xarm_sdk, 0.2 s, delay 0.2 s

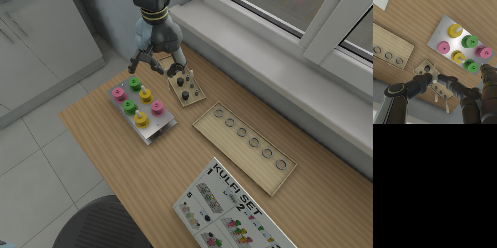R 680 -244 242, 1 0 -100, 7 100 0, 7, tips 0 -16 175, 30 104 173, 0 14 178, -30 98 175. Base. Camera 304 -419 689, 42 13 -90, 26 -97 -2
arm.set_servo_cartesian([679.8, -243.8, 241.7, -179.8, 0.6, 175.9])
arm.set_gripper_position(41)
arm.move_thumb(0.0, -16.4, 175.3)
arm.move_index(30.3, 103.6, 172.7)
arm.move_middle(0.0, 14.2, 177.6)
arm.move_ring(-30.3, 97.7, 175.0)
base.move(0.0, 0.0, 0.0)

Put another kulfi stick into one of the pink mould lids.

arm.set_servo_cartesian([633.8, -205.1, 227.8, -180.1, 0.1, 175.8])
arm.set_gripper_position(0)
arm.move_thumb(0.0, -8.4, 171.7)
arm.move_index(30.3, 101.3, 173.8)
arm.move_middle(0.0, 0.8, 172.0)
arm.move_ring(-30.3, 94.1, 175.9)
base.move(0.1, 0.0, 0.0)
